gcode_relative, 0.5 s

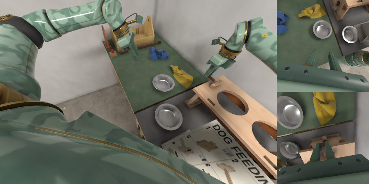R 609 -164 199, -1 0 -100, 77 -63 -1, 17. L 504 221 262, 14 -45 -88, -94 -33 2, 38. Base. Camera 125 30 573, 48 23 -84, 43 -90 0

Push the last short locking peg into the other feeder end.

T1 G91 G1 X0.7 Y-1.6 Z-5.8 A0.0 B0.0 C0.0 S0.3
